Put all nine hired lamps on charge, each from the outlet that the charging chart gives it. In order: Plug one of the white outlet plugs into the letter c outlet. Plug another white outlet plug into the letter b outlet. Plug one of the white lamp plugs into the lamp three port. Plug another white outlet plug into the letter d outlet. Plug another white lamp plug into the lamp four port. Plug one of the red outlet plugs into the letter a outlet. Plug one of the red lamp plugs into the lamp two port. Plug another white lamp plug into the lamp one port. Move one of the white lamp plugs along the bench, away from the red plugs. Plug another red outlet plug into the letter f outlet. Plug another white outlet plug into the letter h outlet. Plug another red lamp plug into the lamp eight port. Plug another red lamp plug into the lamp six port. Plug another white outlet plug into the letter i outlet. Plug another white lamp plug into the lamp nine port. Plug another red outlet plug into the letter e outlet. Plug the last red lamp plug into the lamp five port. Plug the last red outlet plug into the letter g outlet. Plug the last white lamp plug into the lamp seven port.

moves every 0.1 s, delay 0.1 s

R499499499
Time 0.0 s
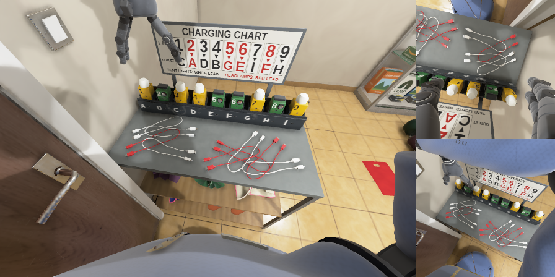C551 R452556388499600500400499504152t500408677i515590678m485590678e551453339

hold
R500499500 B499501500
R502499502 B497503500
R504499502 B496505500
R504499503 B495506500
R506499505 B494507500
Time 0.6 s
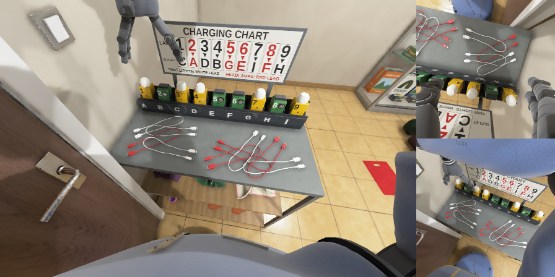C551 R453556389499600500400499503152t500408677i515590678m485590678e552453339

R508499506 B493508500
R509499507 B492509500
R509499507 B491510500
R510499508 B490511500
R510499508 B489512500
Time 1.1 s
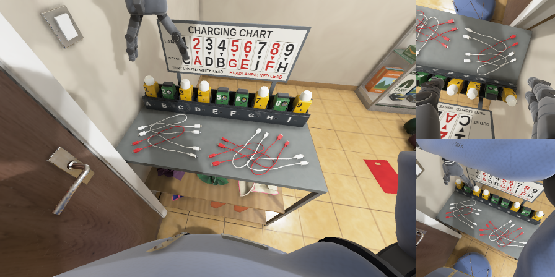C551 R459556394499600500400499503152t500408677i515590678m485590678e556454340

R511499509 B489512500
R511499509 B489512500
R511499509 B490512500
R511499509 B490512500
R511499509e503499499 B490512500
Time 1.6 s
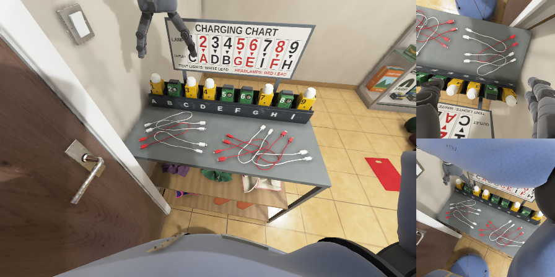C551 R465556399499600500400499503152t500408677i515590678m485590678e560454341

R510499508 B490511500
R508498506 B491510500
R508498506 B491510500
R508499507 B492509499
R506499505 B494507500
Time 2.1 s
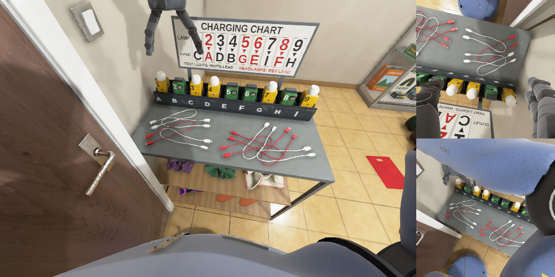C551 R470556403499600500400499503152t500408677i515590678m485590678e562454340

R505499504 B495505500
R503499503 B496504500
R502499501 B497503500
hold
hold
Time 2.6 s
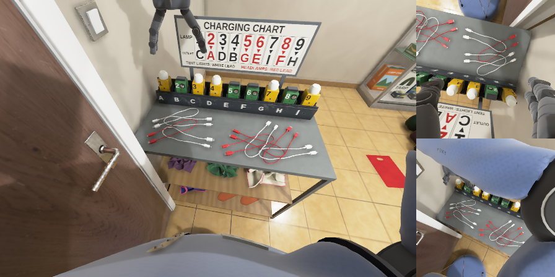C551 R473556405499600500400499504152t500408677i515590678m485590678e563454340

hold
R499498499
R498494498e498498502
R498488498e499491502
R499481499e499484502
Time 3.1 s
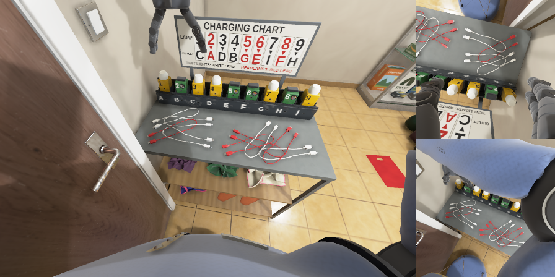C551 R473556405499600500400499504152t500408677i515590678m485590678e563455340

R499476499e498480501
R499473499e498479500
R499475499e498480501
R499476499e498481502
R499478498e498481502
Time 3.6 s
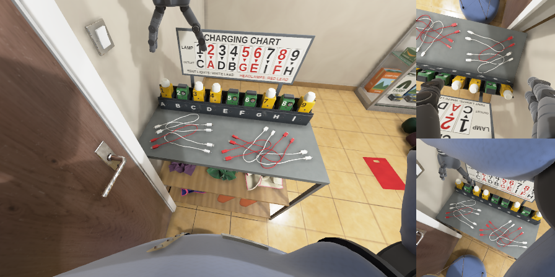C551 R473554405499600500400499504152t500408677i515590678m485590678e563453339

R498479498e499481502
R498479499e499481502
R499478499e499481502
R499478498e499481502
R499478498e499481502
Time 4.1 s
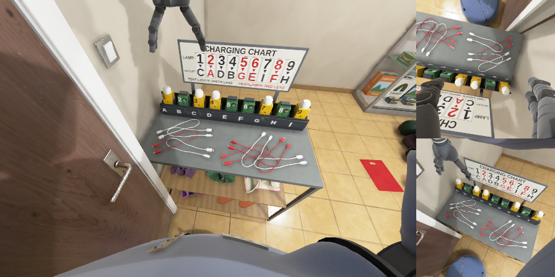C551 R473555405499600500400499504152t500408677i515590678m485590678e563453339

R499482499e499483504
R499489499e499488505
hold
hold
hold
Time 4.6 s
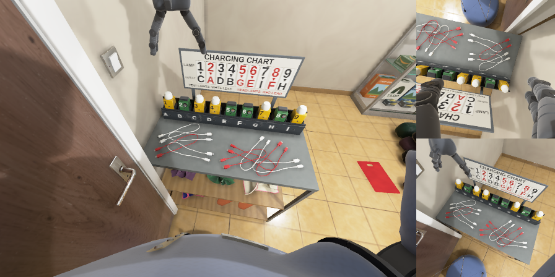C551 R473557405500600500400500504152t500408677i515590678m485590678e563454340

hold
hold
hold
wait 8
R500502497t500506500i500494500m500494500
R501506495t500512500i500488500m500488500
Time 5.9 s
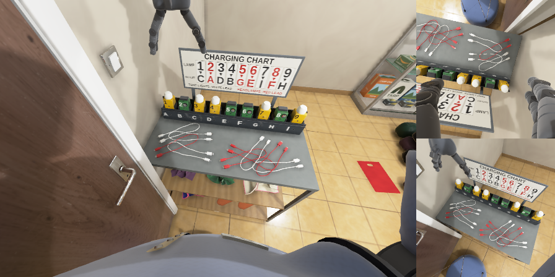C551 R473556405499600500400499504152t500408677i515590678m485590678e563454340

R501505496t500511500i500489500m500489500
Rt500509499i500490499m500490499
Rt500507499i500490499m500490499
Rt500506500i500489500m500489500
Rt500506500i500488500m500488500
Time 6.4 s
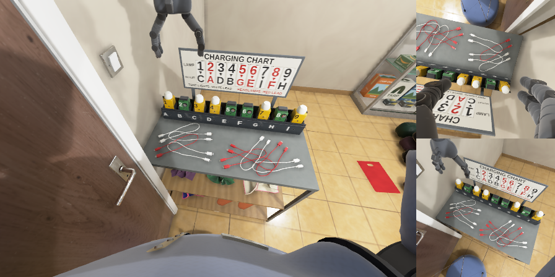C551 R474559404499600500400499504124t500425676i515571678m485571678e564455341

Rt500507500i500488500m500488500
Rt500508500i500488500m500488500
R498498498t500508500i500488500m500488500
Rt500508500i500488500m500488500
Rt500509500i500488495m500488495
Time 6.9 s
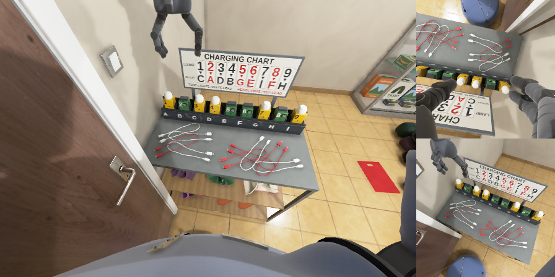C551 R474558404499600500400499504098t500434677i515555678m485555678e564455341

Rt500510500i500488489m500488489
Rt500510500i500487483m500487483
Rt500509500i500489487m500489487
R499500498t500512492i500489493m500489493
R501505498500499500500t500512487i500497498m500497498
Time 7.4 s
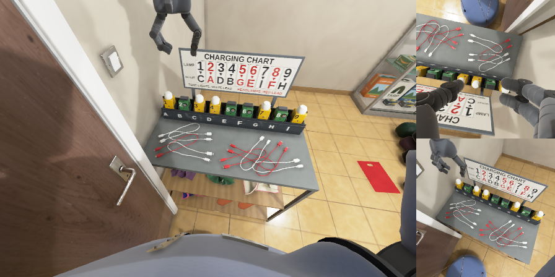C551 R473558404499600500400499504060t500450676i515533661m485533661e564455341

R504512497500496499500t500512484i500495500m500495500
R508521497500494499500t500511489i500497500m500497500e507513510
R510528496500493499500t500509494e512519515
R514535493499491499500t500507498e516523517
R516541491499489499500t500497504i500497499m500497499e518526518
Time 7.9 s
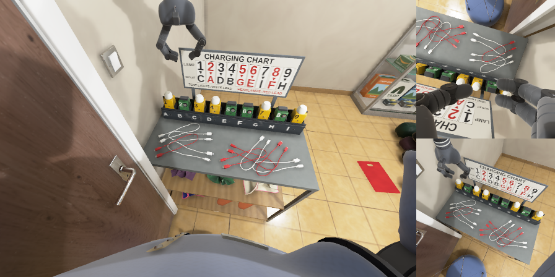C551 R477567403501600500400501496037t500468659i515527660m485527660e568459344

R517546488500487499500t500496503i500499500m500499500e520530519
R518549485500486499500t500502499e522533520
R519551482500485499500i500501500m500501500e523536520
R519551480500485499500e524538519
R519551477499484500500e525540517
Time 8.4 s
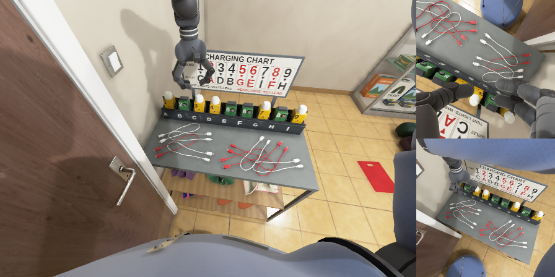C551 R488596395503600499405503469033t500471659i515526660m485526660e582479355

R518549475499484500500t500501500e525539515
R516546474500485501500e524539513
R514542473500485501500e523538511
R513537474500486501500e522537509
R511531476500488501500e521531506
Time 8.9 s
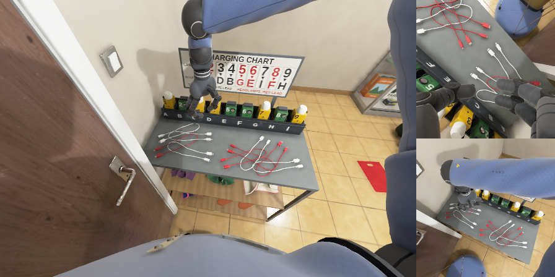C551 R497620383502600499417502445032t500472659i515526660m485526660e593495361

R509526478500490501500e518528505
R507521480500492501500e515525504
R505515485500494501500
R503510490500496501500
R501504494500497500500
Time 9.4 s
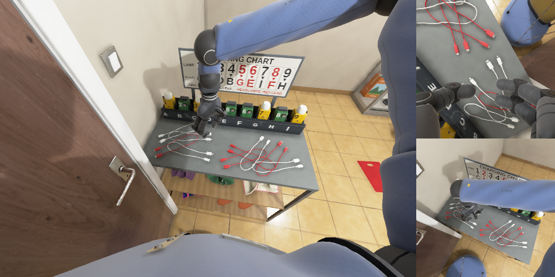C551 R502634372500600500428500430032t500472659i515526660m485526660e601509363

R500500497500499500500
hold
hold
R498510499
R496521498500497500500
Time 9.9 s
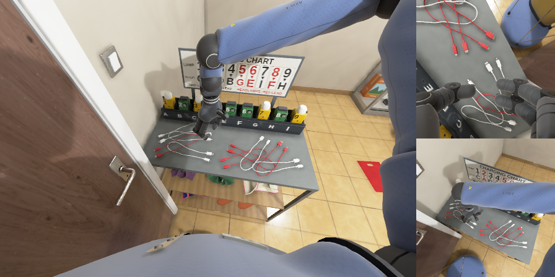C551 R502635372500600500429500429032t500472659i515526660m485526660e601510364

R496522497500483500500
R496516497501468499500
R497513497501460499500e493502503
R497511497501456500500e495499501
R498509498501456500500e497499501
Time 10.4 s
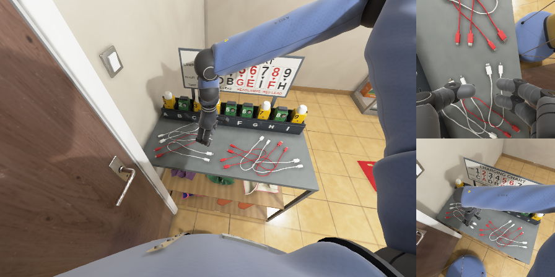C551 R501646371501600500471501404032t500472659i515526660m485526660e597513366

R498509498501455500500e497499501
R498508498501455500500e498497500
R498508498501456501500e499497499
R499507498501456501500
R499507498500455501500
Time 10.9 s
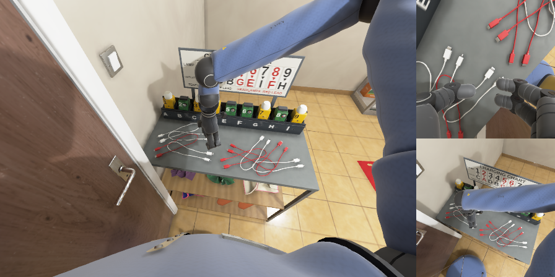C551 R500651370499600502552502415032t500472659i515526660m485526660e594511366

R498507499500455501500e499498500
R498507499501456501500
R498507498501456501500
R499508498500456501500e497499500
R498507499500455501500e495496500
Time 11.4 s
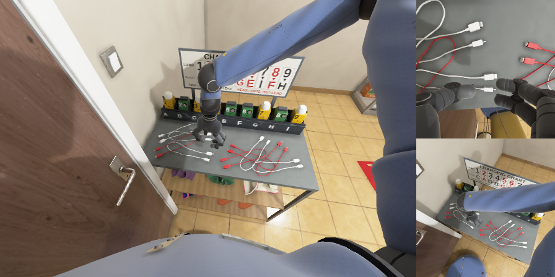C551 R500656370496600501598504482032t500472659i515526660m485526660e592510366

R498507498500455501500e494496500
R498507498500455501500
R498508499499456501500
R498508499499456501500
R498509499500456501500e485496502
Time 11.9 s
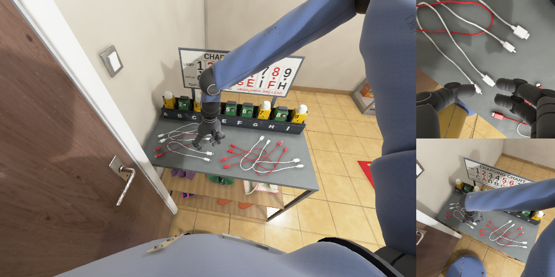C551 R499660369496600496579506561032t500472659i515526660m485526660e587508367

R498510498500457500500e481495503
R498510497499460500500e481497503
R497512498499466500500e483500503
R497513499499474500500
R497514498500486500500
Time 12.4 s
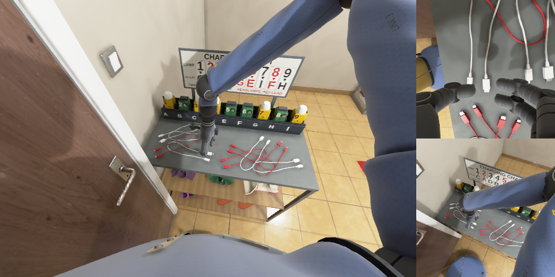C551 R498667369499600493518507598032t500472659i515526660m485526660e577506368

R498514497500495500500
R498509497
hold
hold
hold
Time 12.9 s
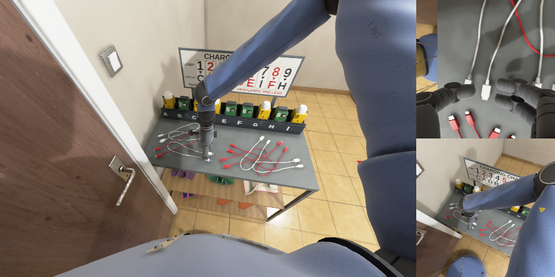C551 R498672368500600493510507599032t500472659i515526660m485526660e575509369

hold
hold
R500499500
hold
R499499500
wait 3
R500507499t500505500i500495500m500495500
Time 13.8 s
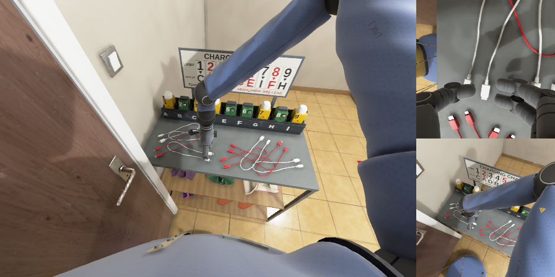C551 R498672368500600493510507599032t500472659i515526660m485526660e575509369

R500513499501500501500
R499511499t500501500i500499500m500499500
R500505500t500503498i500498499m500498499
R500501504501499500500t500501500i500499500m500499500
R501499507503500500500t500501499i500497499m500497499
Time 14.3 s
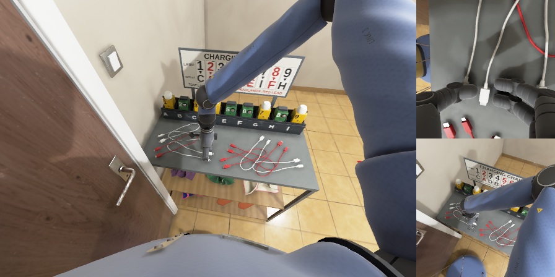C551 R498677369499600494510507599024t500476658i515523660m485523660e575513370

R501499509504500499500t500505498i500494498m500494498
R501499509503500499500t500499500i500501500m500501500
R501498509503500500500t500499501i500501501m500501501
R501498509503500500500t500498502
R500501503
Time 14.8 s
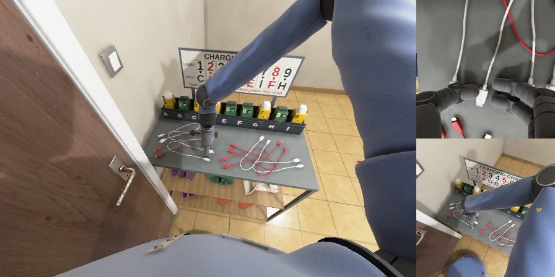C551 R499676374499600498510502600021t500477658i515521659m485521659e575512370

R498504496
R498503495
hold
hold
Rt500505500i500496500m500496500
Rt500506500i500495500m500495500
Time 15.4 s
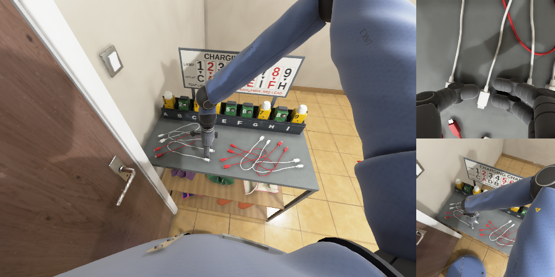C551 R499678374500600500510500600021t500477659i515521660m485521660e574513371

hold
Rt500504500i500495500m500495500
Rt500498500i500495500m500501500
Ri500495500m500501500
Ri500495500
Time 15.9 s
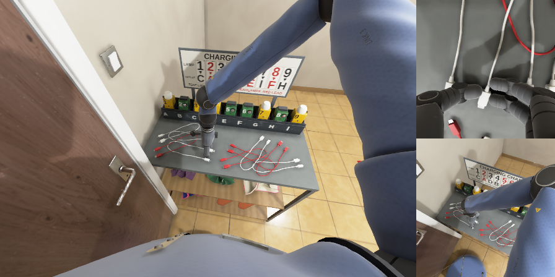C551 R499678374500600500510500600012t500482659i515514660m485517660e574513371

Ri500495500
Ri500495500
Ri500495500
Ri500495500
Ri500495500
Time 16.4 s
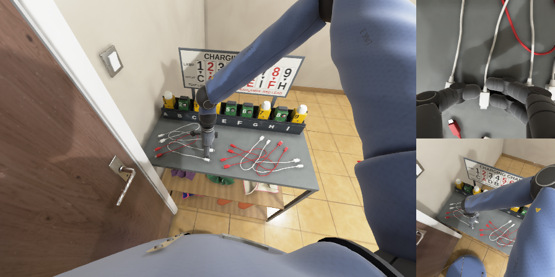C551 R499678374500600500510500600011t500480659i515508660m485518660e574513371

Rt500505498i500498498m500497499
Rt500511495i500494496m500492497
Rt500517491i500489492m500487494
Rt500513493i500491494m500489495
R499497499t500512494i500491495
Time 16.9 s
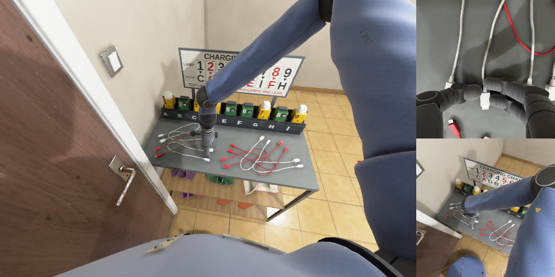C551 R499678374500600500510500600006t500483658i515505659m485517660e574513371

R499488499501502500500
R498479500501507500500
R497477502500519500500e506489496
R495481504500532500500t500513493i500490494m500488495
R492485507500540500500
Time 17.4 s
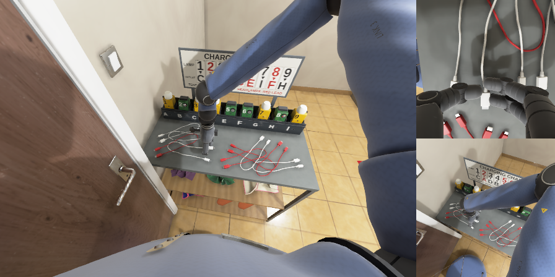C551 R499671374499600501523499597006t500483658i515505660m485517660e576509369

R491489509500543500500t500514492i500489494m500487494
R490491510500544500500t500516491i500487493m500485493
R490493509500544500500t500517490i500487492m500485492e501511503
R490494508501544499500i500487492
R490494507501544499500i500487492
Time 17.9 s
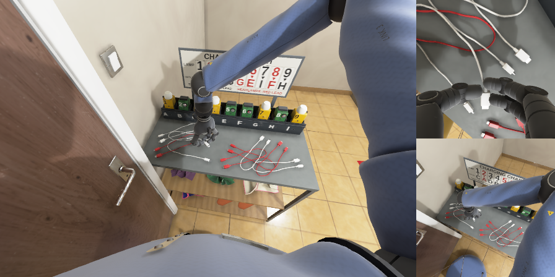C551 R494666380499600501586500551005t500484659i515505660m485517660e579513370

R491495507501544500500
R492495508501544500500
R491495508500544500500e500514503
R490496507500544500500e499514503
R491496506501544500500e499516503
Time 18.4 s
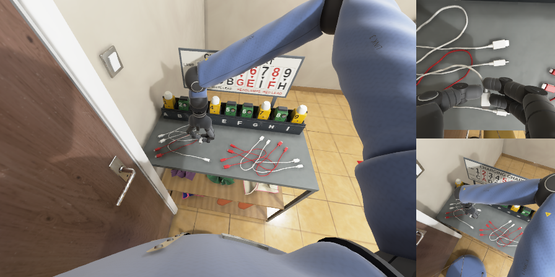C551 R490663385501600500593499463004t500484659i515504660m485517660e580521372

R491496506501544500500e500517503
R492497506500545500500e498517503
R492497506500545500500e499515502
R491497506500544500500
R492497506500544500500
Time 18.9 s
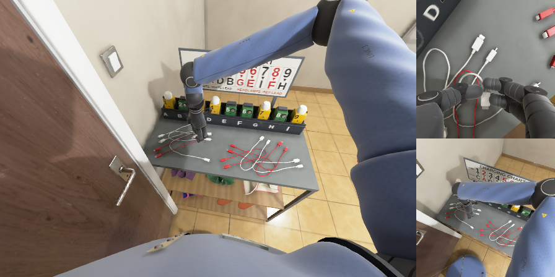C551 R486662388501600500542500409004t500484659i515504660m485517660e580527373

R492497507501544500500
R493499506500544499500
R493499506500544500500e492503502
R493500506500544500500e493495501
R494499510500544500500e497504501
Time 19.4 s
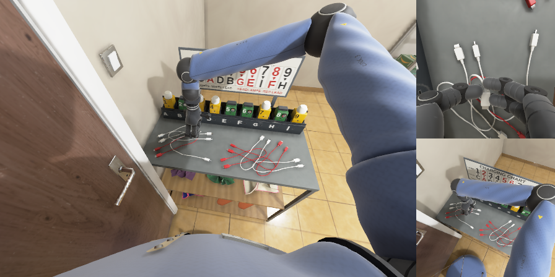C551 R483662392501600499462499408004t500484659i515504660m485517660e579534374

R497502514500544500500e502516501
R499501519501545500500e497506501
R499503520501544500500e495503501
R499504520501542501500e499510501
R502507520500538501500e504517500
